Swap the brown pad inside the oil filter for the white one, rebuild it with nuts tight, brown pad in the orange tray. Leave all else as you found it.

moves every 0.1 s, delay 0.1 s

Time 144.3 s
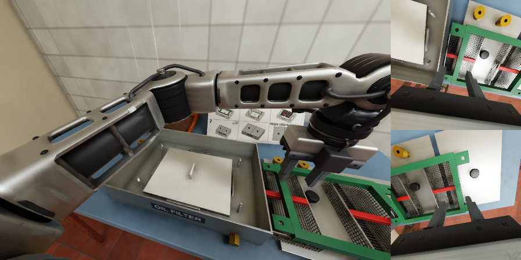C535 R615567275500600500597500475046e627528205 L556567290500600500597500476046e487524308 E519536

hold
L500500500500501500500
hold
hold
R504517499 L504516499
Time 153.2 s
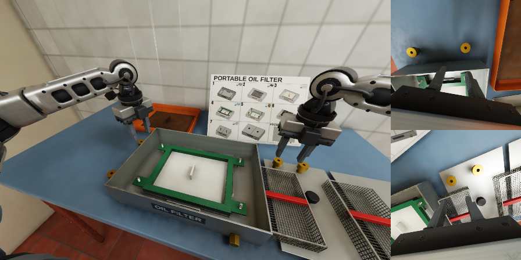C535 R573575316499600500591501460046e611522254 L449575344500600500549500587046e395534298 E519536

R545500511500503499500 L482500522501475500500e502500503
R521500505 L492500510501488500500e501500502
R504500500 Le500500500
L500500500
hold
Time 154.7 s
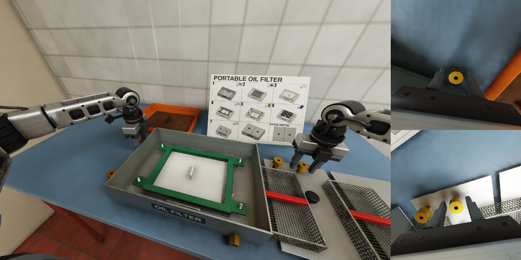C535 R592595320500600501594500466046e614532251 L442598353499600500506500600046e395541298 E519536

R500499500500500500460 L500500500500500500460
R500499500500500500460 L500500500500500500460
R500500500500500500462 L500500500499500500472
hold
R501495500 L500494500500500500500
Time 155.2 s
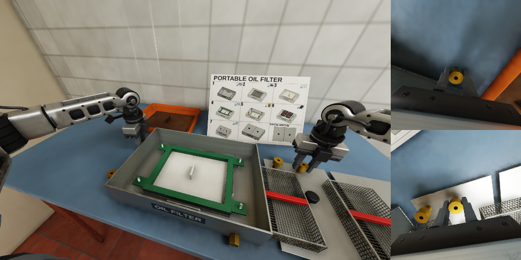C535 R592595320500600501594500466029e614532251 L442598353499600500506500600028e395541298 E519536

R501485500 L500485500
R500474500 L500473500
R499467500 L500463500
R500463500 L500457500e501486503
R500462500e497481500 L500456500e503485503
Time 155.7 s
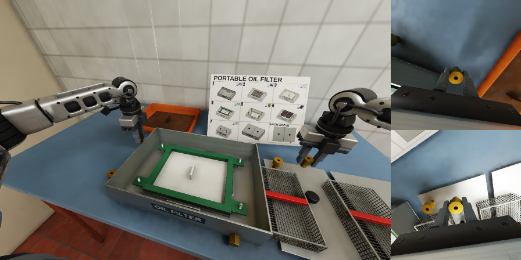C535 R592585320500600501594500466029e614528251 L442587353499600500506500600028e395538298 E519536

R500471500 L500466500
R499486500 L500485500
L500497500
hold
R500500500
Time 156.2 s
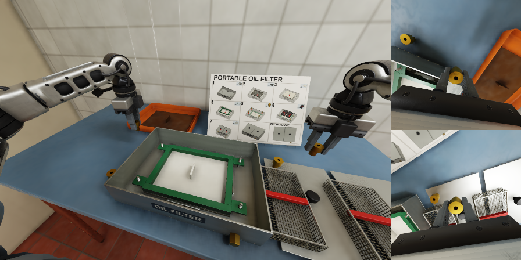C535 R592572320500600501594500466029e613522251 L442572353499600500506500600028e396533299 E519536

L500500500
R498500499500499500500 L501500500500496500500
R484500492500492500500 L506500498500478500500
R469500484500485500500 L512500496500459500500
R463499480500482499500 L515500495500451500500
R463499480499481500500 L515500495500450500500
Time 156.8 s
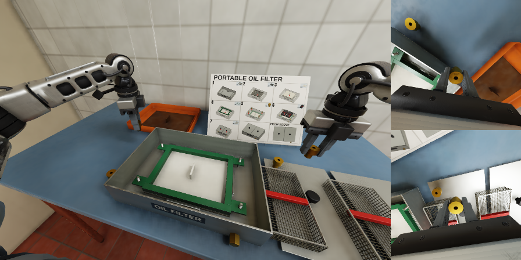C535 R585573316500600501597500477029e614522250 L444573353499600500473500596028e397533300 E519536

R463500480499481500500 L515500495500450500500
R462500480499481500500 L514499495501449500500
R462499481500481501500 L515499495501449500500e504498503
R462500481500481501500 L515500495500449499500e505497504
R463500480499481500500 L515500496500449499500e505499504
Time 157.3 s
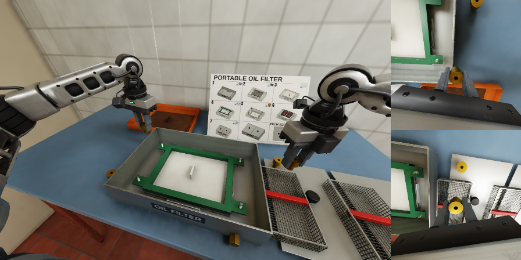C535 R564573305500600501599500514029e612521252 L452573350499600500406500533028e400534303 E519536

R463500480499481500500 L514500496500449500500e506500505
R463499480500481500500 L514499495500449500500e507498505
R462500480500481500500 L514500495500449500500
R462500481500481500500 L515500495500449500500
R464500482500482500500 L515500495500449500500
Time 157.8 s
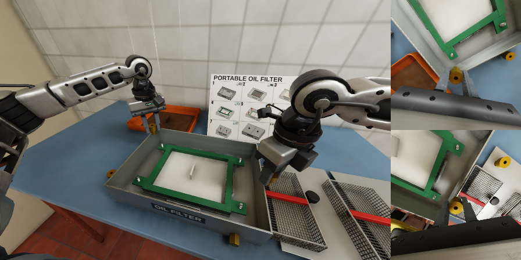C535 R545573295501600500589499545029e606519259 L460573347500600500414500449028e403533305 E519536

R470503484499484501500 L512502496500449500500
R477505488499486501500e486498511 L508505497500453500500
R488503494500492500500e492498506 L504504499499471500500
Re499499501 L501501500500490500500
R500500499 L501499500500498500500
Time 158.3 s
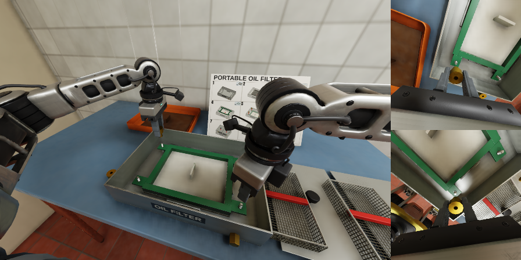C535 R529574287501600500571499570029e598518266 L466574345500600500489500401028e406534307 E519536

hold
R500502500 L500502500
R500515500 L499515499
R500527499 L499526499
R500520499 L499520499
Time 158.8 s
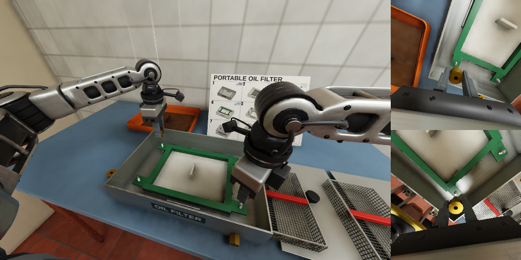C535 R529577287501600500571499570029e598520267 L466577345500600500491500400028e406535307 E519536

R500506500
hold
hold
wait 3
L500499500
hold
